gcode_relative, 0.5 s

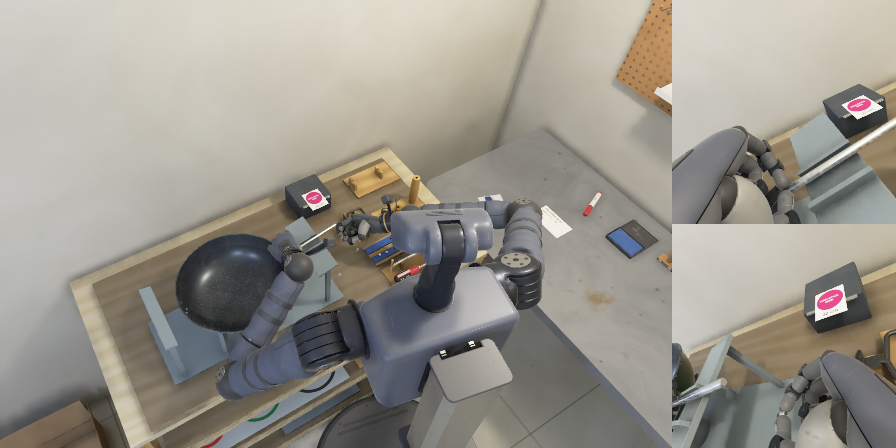R 510 21 145, -27 89 -38, 95 17 -28, 0, tips 17 35 106, 19 54 108, 7 44 68, -10 41 60, -21 40 55. L 487 173 185, 30 -19 -94, -94 -25 -25, 0, tips 18 -36 107, 19 -53 108, 6 -44 65, -10 -42 57, -23 -46 100. Base. Camera -417 386 1478, 58 -22 -78, -33 -94 2

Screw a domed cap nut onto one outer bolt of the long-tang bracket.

T1 G91 G1 X-0.6 Y6.4 Z2.6 A2.5 B0.5 C0.8 S0.3
T2 G91 G1 X0.0 Y0.0 Z0.0 A0.0 B0.0 C0.0 S0.3
